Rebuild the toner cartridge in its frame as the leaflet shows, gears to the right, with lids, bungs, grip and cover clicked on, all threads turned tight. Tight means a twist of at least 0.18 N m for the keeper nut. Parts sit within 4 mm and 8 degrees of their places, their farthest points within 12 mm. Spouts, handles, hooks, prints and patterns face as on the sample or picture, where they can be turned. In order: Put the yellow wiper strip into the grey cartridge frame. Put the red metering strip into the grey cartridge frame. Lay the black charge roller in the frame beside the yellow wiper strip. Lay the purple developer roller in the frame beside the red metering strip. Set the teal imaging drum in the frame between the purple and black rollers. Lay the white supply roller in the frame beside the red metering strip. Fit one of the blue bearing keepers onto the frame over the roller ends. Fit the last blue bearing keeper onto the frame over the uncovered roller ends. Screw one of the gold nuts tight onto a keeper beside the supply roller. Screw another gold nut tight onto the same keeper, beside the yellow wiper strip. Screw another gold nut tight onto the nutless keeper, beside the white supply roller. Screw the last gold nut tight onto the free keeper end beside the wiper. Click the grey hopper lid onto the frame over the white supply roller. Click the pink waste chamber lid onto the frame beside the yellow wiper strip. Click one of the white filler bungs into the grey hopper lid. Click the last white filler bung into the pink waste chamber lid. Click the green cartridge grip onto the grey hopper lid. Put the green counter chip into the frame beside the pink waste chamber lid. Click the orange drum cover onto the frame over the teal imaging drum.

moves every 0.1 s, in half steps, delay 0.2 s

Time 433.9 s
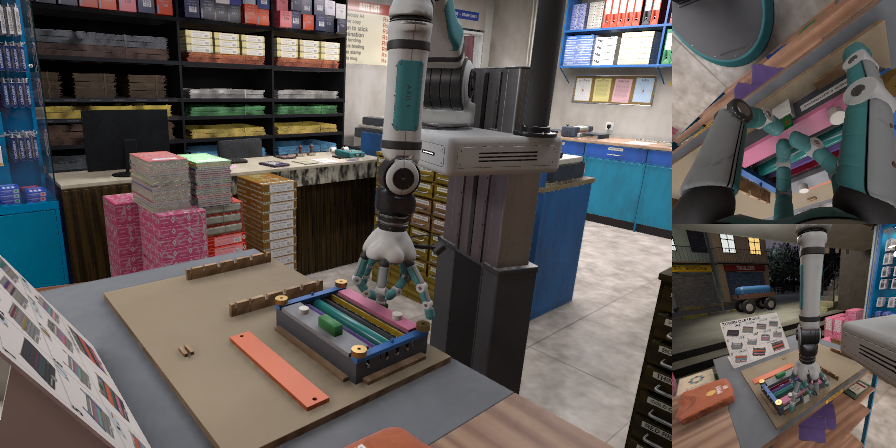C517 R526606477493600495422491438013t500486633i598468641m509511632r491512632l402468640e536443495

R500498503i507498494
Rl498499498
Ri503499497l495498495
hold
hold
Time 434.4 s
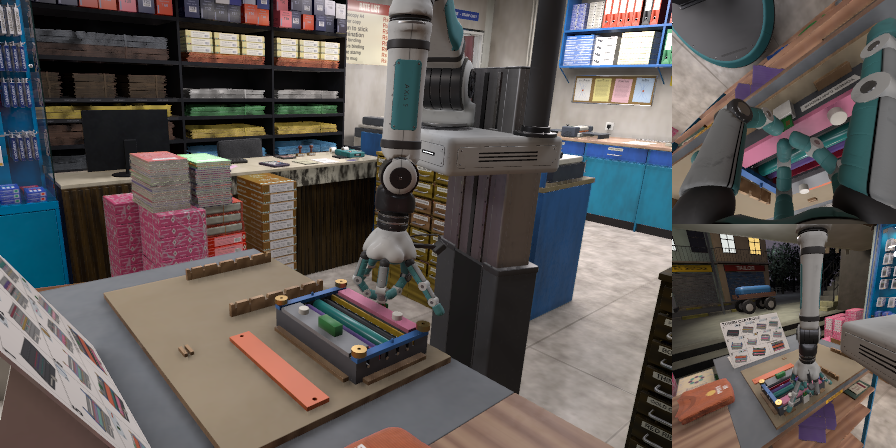C517 R526606477493600495422492438012t500486633i612464630m509511632r492512632l393465634e536443495

hold
R502500504l498499498
hold
R500500503
hold
Rl496499496
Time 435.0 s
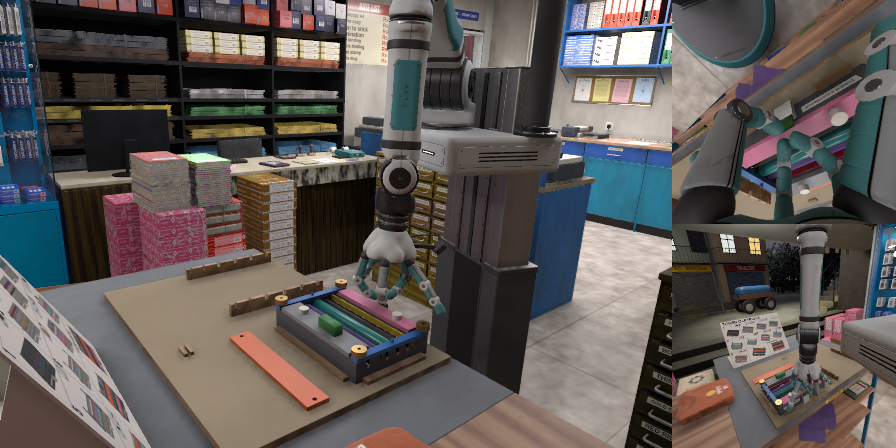C517 R526606478493600495422492438012t500486633i613463629m509511632r492512632l392464634e536443495

hold
R503500505501500498500
hold
R502498504501500498500
hold
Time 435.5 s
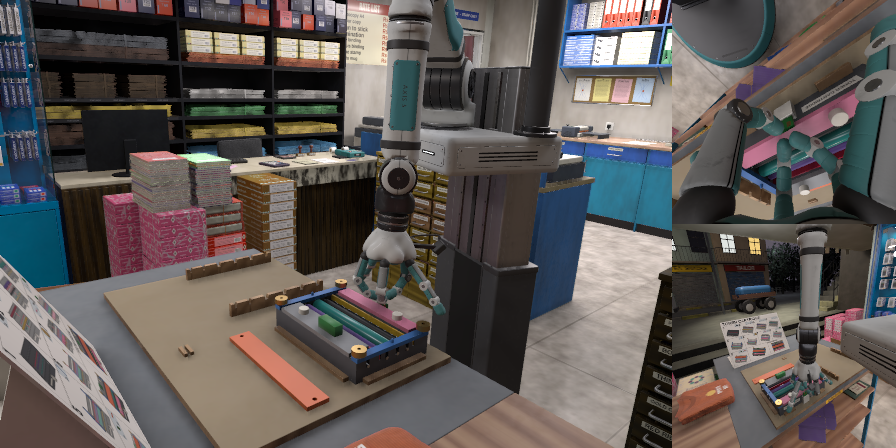C517 R526606478494600496422493438012t500486633i613463629m509511632r492512632l392465634e536443495

hold
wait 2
R502498504500500503500
R502496504502500507500
R505496504502500507500
hold
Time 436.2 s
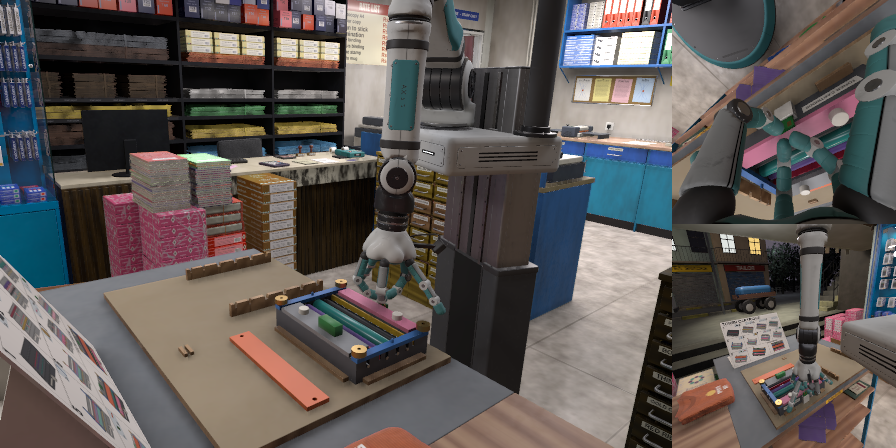C517 R526606478494600496422492437012t500486633i613463629m509511632r492512632l392465634e536443495

R503496503502500501500
R502496504503500500500
R503498503504500498500
R503498503
R503498503503500497500
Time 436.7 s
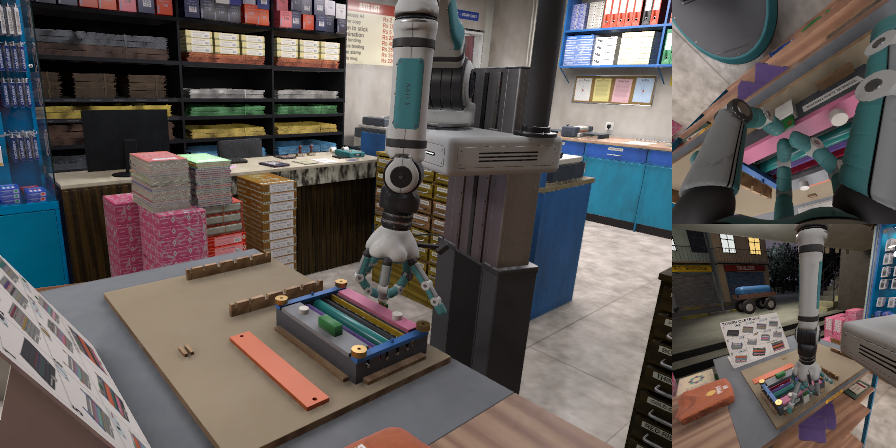C517 R526605478490599497423491437012t500486633i613463629m509511632r492512632l392465634e538442495

R502498504503500497500
R502500504504500495500
R502500504502500494500
R502500504
R503500503500500494500
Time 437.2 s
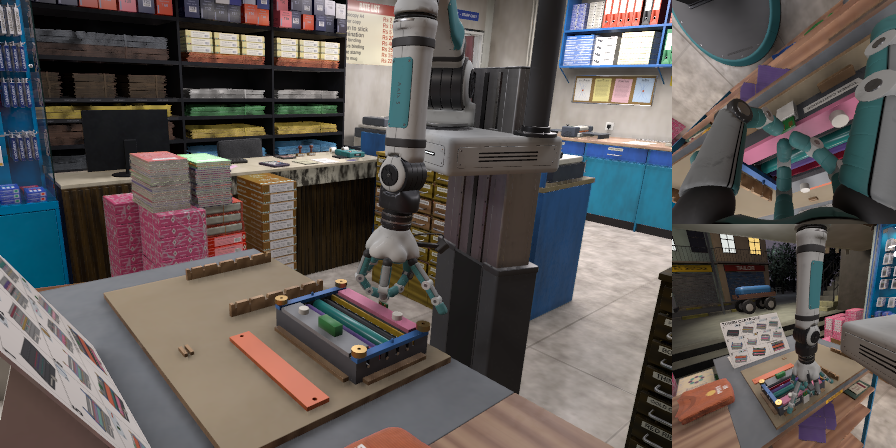C517 R527605478492600500422494437012t500486633i613463629m509511632r492512632l392465634e538442495

R503500503500500494500
R502500504500500494500
R502500504500500494500
R502500504500500494500
hold
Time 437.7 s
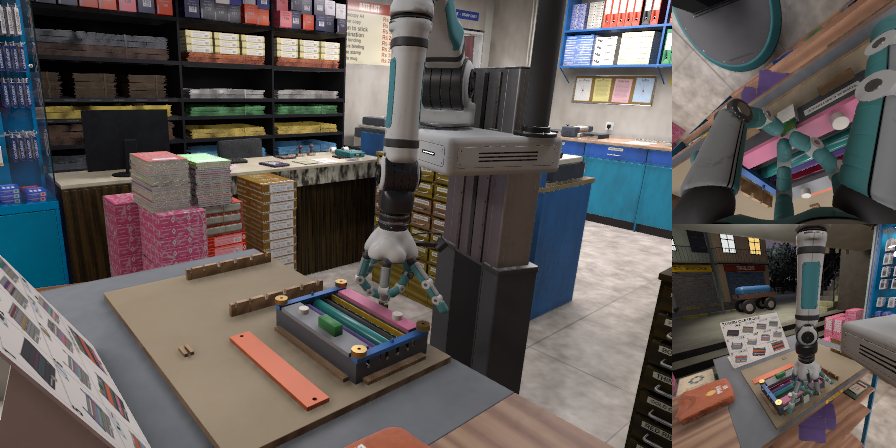C517 R527605479497600500422497437012t500486633i613463629m509511632r492512632l392465634e537442495

hold
R502498501498500499500
hold
hold
hold
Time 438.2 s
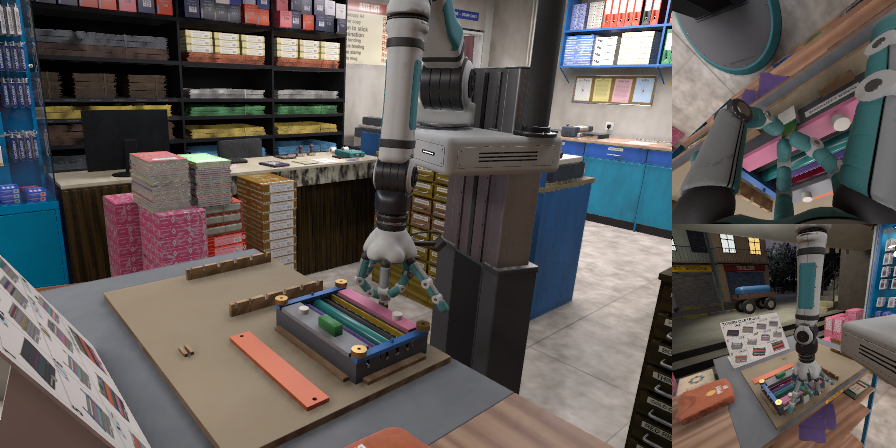C517 R527606479499600499422499437012t500486633i613463629m509511632r492512632l392465634e536443496

R500502500t500503500m498498500r501498500l495499495
R498504499t500505497i498500502m497497498r502497498l496499496
R500506500t500501500i500499500m499500500r500499500l495499495
R500506503t500502499i499500500m499499499r501498499
R503508505t500507495i498501502m496495495r505494495l498499498
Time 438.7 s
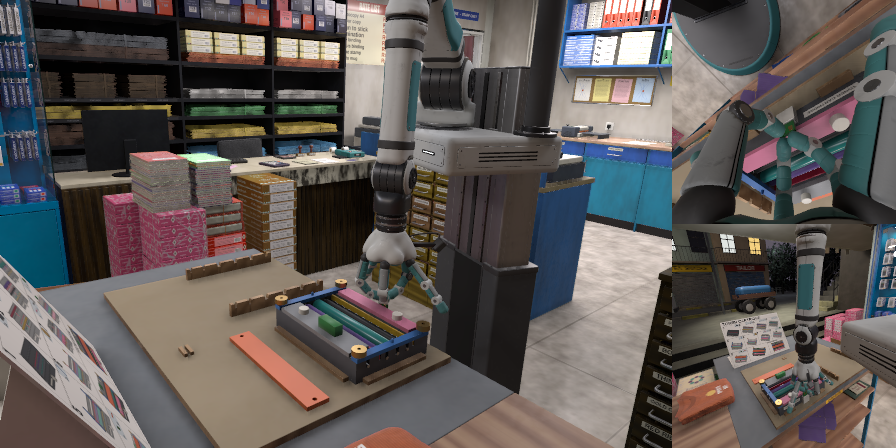C517 R527606478500600499422499437007t500489631i613463629m507509631r493510632l392465634e535443495

R505510507t500500501i501500500m500500501r501500500l495498496
Rt500503498i498501502m497497498r503497498l497499498
Rt500496504i501500499m500502503r500503503l496499496
R502496501l498499498
R500492500m500502502l497499497
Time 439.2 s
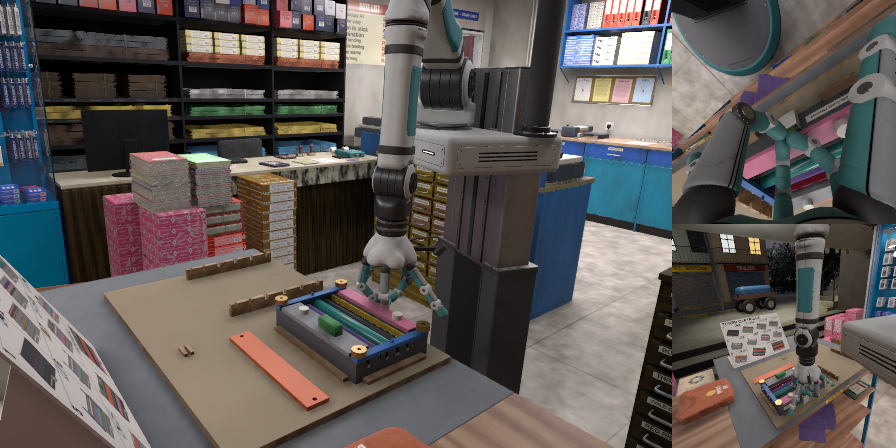C517 R528608479500600499422499437003t500492630i610464631m507507631r493507630l389464631e535445494

Ri504499496
R500496503l498499498
hold
hold
R499476502t500498500m500501500r500501500
R491456498t500495500m502504500r498504500
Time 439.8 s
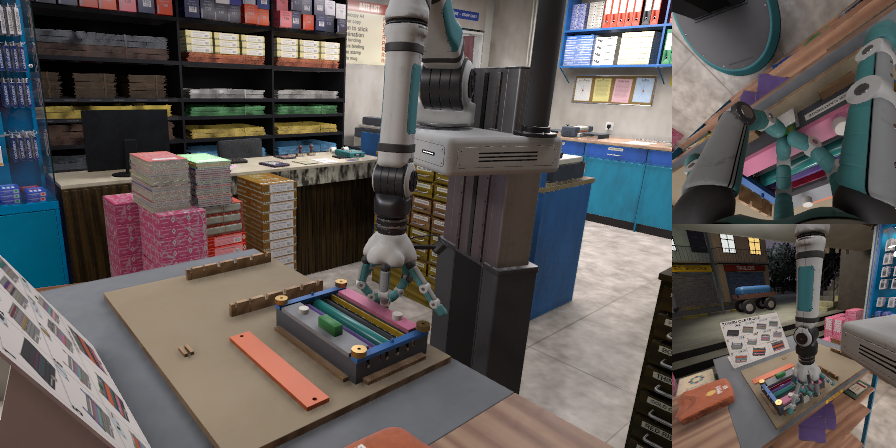C517 R527607478500600499422499437007t500489633i610464631m507509633r493509633l388463630e535444495

R463458481t500492500m504507500r496507500
R429472463t500490500m506509500r494509500
R407484452t500489500m507510500r493510500
R400494448t500489500m507510500r493510500
R398498447500502500500t500489502m507510502r493510502
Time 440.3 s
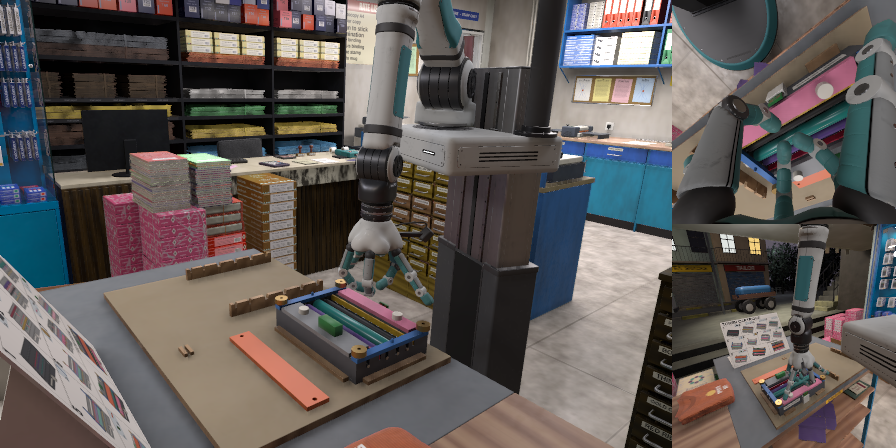C517 R517599473500600499422499437025t500479633i610464631m512516633r488516633l387463629e533439500

R398498447m505507503r495507503
R398496447t500495502
R400498448
R400502448t500499500
R404510449
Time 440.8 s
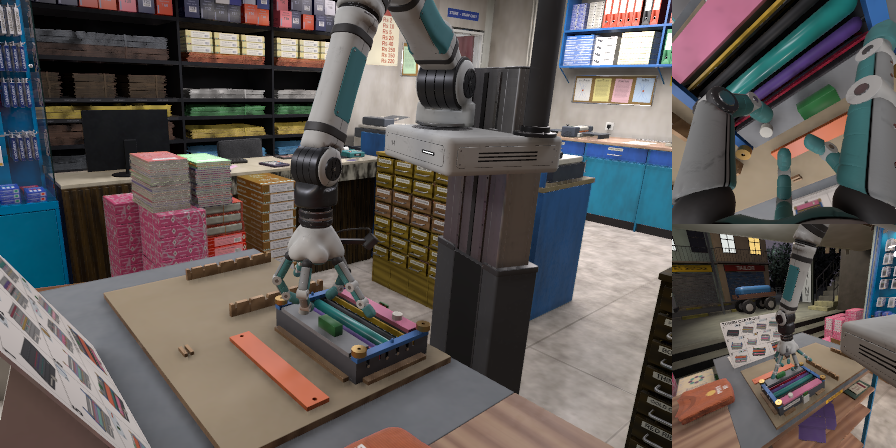C517 R489599458500600499422500438051t500466635i610464631m520527635r481527635l387463629e522447500

R420534458499502502500
R444556470
R472556486
R493542496
R502522501
